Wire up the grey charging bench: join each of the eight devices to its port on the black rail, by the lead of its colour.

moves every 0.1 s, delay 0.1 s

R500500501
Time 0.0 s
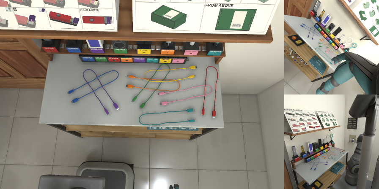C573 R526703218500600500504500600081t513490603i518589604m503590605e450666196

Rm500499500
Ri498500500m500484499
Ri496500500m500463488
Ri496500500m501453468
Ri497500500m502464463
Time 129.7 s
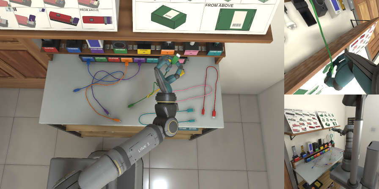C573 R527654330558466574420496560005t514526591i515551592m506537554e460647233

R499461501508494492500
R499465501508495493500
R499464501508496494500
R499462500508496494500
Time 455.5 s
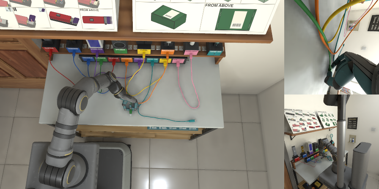C573 R485785315499571430600500498003t515527590i515549591m506536556e439688303

hold
R499493500m500500497
R497480499500499501500
R496470499500493500500t501513494i502487493e489473490
R495471500500483500500t501508496i502491495m500501499e483468487
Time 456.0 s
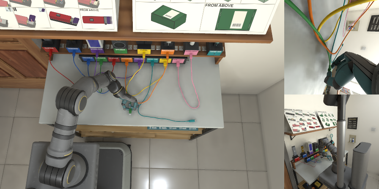C573 R484779314500571430600500501002t515527590i516548592m506536554e438682301

R496476502500475500500t501506497i501493496e480469486
R496478503500472500500
R496479505499471500500m500501499
R496480506499471500500
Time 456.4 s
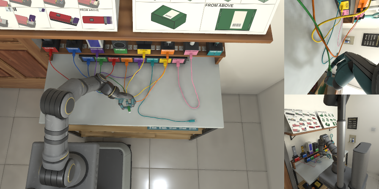C573 R484770316525571434594500535003t515527590i516548592m506537553e431670294

R495481509500471500500
R495481512500471500500
R496482515500471500500
R497483517500471500500
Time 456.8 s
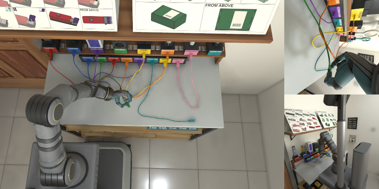C573 R483763320548571448573500568004t515527590i516548592m506538552e427661286

R497486519500471500500
R498487519500471500500
R499489519500471500500
R499489517500471500500
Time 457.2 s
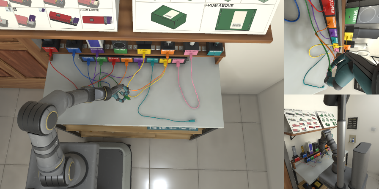C573 R482758328564571470543500591004t515527590i516548592m506538552e426656280

R499490516500470500500
R499491515500470500500
R499492514500470500500t501509497i501492496
R499493513500470500500
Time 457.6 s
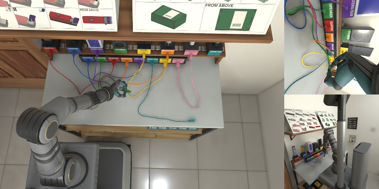C573 R482755335571571496505500600004t515527590i516548592m506538552e430653274

R499493513500470500500t501510496i501490495
R499493512500470500500t501512494i501489493
R498494512500470500500t501513493i502487492
R498494511500470500500t502515492i502486491
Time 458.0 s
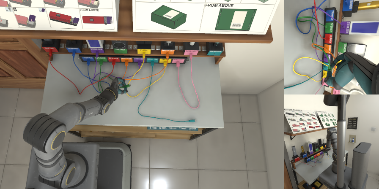C573 R481752340567571523467501594003t514527590i520548592m506538552e437651269

R497494512500470500500t502516491i498485490
R495495511500470501500
R492495513500470501500i503484489
R489496516500470500500
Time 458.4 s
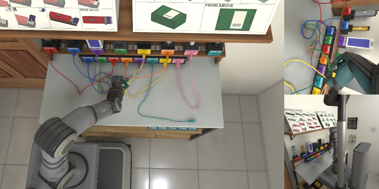C573 R479750345553571546434500575003t514528590i516548593m506538552e444653267

R488497521500470500500
R490499527499470500500t503515492i503485490
R493501532499470500500t502511495i502489493
R495503535500470500500t502512494i502488492
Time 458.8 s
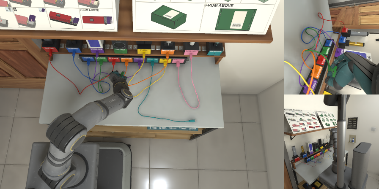C573 R474749355532571563410501544003t513527591i515548593m506538552e450658273

R496505535500471500500t503514493i503486491
R498507533500472500500t503515492i503485490
R499507530500477500500t503516491i502484489
R499506526500485500500
